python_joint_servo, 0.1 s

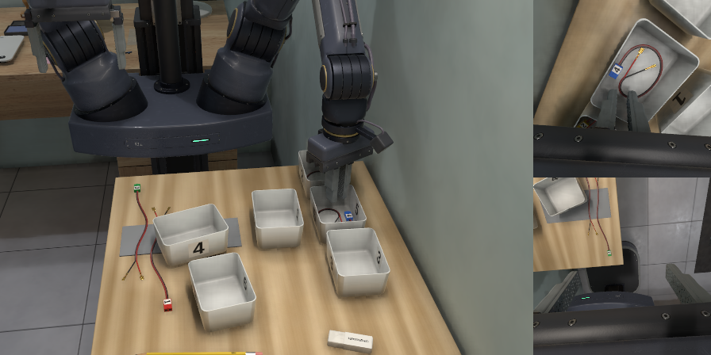R joints -24 19 3 80 -19 91 29, 436 -119 292, 0 0 -100, 0 -100 0, 110. L joints -2 34 -13 91 -16 54 26, 502 293 50, 0 0 -100, 44 -90 0, 12. Torso joints 444. Camera 1345 49 659, -82 11 -55, 13 99 1
right.servo_j([-0.419, 0.329, 0.061, 1.392, -0.329, 1.588, 0.501])
right.gripper.move(0.110)
left.servo_j([-0.027, 0.595, -0.225, 1.586, -0.276, 0.937, 0.461])
left.gripper.move(0.012)
torso.move(0.444)

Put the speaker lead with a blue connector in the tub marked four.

left.servo_j([-0.013, 0.629, -0.229, 1.604, -0.277, 0.881, 0.462])
